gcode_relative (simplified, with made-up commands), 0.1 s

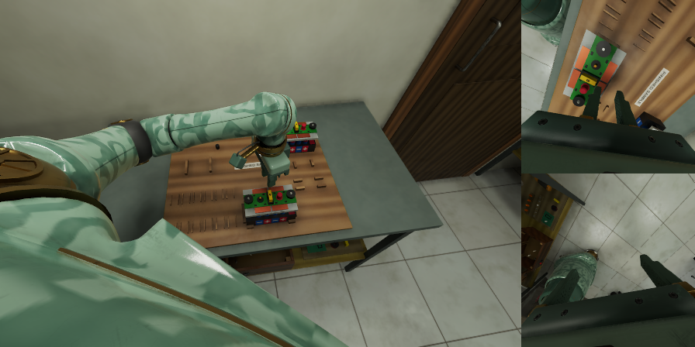R 355 -434 145, 0 0 -100, 0 -100 0, 110. L 404 196 128, 0 0 -100, 57 82 0, 26. Base. Head 32 55. Camera 119 39 608, 49 31 -82, 54 -84 0

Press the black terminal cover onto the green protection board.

T2 G91 G1 X6.9 Y22.7 Z-5.8 A-0.1 B0.0 C6.4 S25.7
